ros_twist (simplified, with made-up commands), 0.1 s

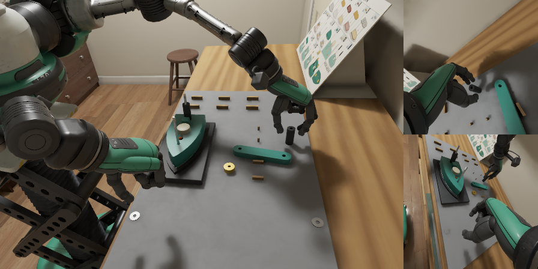R 426 -202 93, -1 0 -100, 67 74 0, 25, tips 15 19 125, 15 75 126, 6 43 74, -10 40 66, -21 39 59. L 701 46 53, 0 0 -100, -100 -8 0, 32, tips 15 -23 125, 24 -70 126, 6 -70 125, -10 -40 66, -22 -39 60. Base. Camera 615 -492 442, -19 78 -60, 98 18 -9

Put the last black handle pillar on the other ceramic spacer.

right_twist: {linear: {x: 0.000, y: 0.000, z: 0.000}, angular: {x: 0.00, y: 0.00, z: 0.00}}
right_gripper: {position: 0.025}
right_thumb: {thumb_x: 0.000, thumb_y: 0.000, thumb_z: 0.000}
right_index: {index_x: 0.000, index_y: 0.000, index_z: 0.000}
right_middle: {middle_x: 0.000, middle_y: 0.000, middle_z: 0.000}
right_ring: {ring_x: 0.000, ring_y: 0.000, ring_z: 0.000}
right_little: {little_x: 0.000, little_y: 0.000, little_z: 0.000}
left_twist: {linear: {x: 0.000, y: 0.000, z: 0.000}, angular: {x: 0.00, y: 0.00, z: 0.00}}
left_gripper: {position: 0.025}
left_thumb: {thumb_x: -0.002, thumb_y: -0.068, thumb_z: 0.000}
left_index: {index_x: 0.000, index_y: 0.059, index_z: 0.000}
left_middle: {middle_x: 0.000, middle_y: 0.055, middle_z: 0.001}
left_ring: {ring_x: 0.000, ring_y: 0.000, ring_z: 0.000}
left_little: {little_x: 0.000, little_y: 0.000, little_z: 0.000}
cmd_vel: {linear: {x: 0.000, y: 0.000}, angular: {z: 0.00}}
